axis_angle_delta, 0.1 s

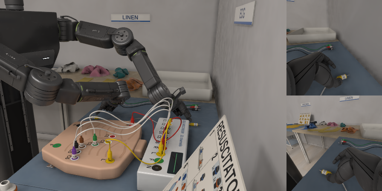R 293 172 41, -62 -21 -76, -32 95 0, 19, tips 13 17 104, 13 62 105, 5 36 62, -8 34 55, -18 33 50. L 673 298 40, 62 21 -75, 32 -95 1, 19, tips 13 -17 105, 13 -62 105, 5 -36 62, -8 -34 55, -18 -33 50. Base. Camera 929 -624 431, -44 85 -30, 89 46 0

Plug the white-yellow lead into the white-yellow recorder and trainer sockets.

right position: -0.7 -0.3 -1.5; rotation: 0.56 0.41 0.72 0.7; gripper: 1.5; thumb: 0.0 0.4 0.0; index: 0.0 -0.3 0.0; middle: -0.1 0.0 0.0; ring: 0.0 0.0 0.0; little: 0.0 0.0 0.0
left position: 0.7 0.1 -1.4; rotation: -0.07 0.07 -0.99 0.8; gripper: 1.5; thumb: 0.0 -0.4 0.0; index: 0.0 0.4 0.0; middle: 0.0 0.0 0.0; ring: 0.0 0.0 -0.1; little: 0.0 0.0 0.0
base: 0.0 0.0 0.0
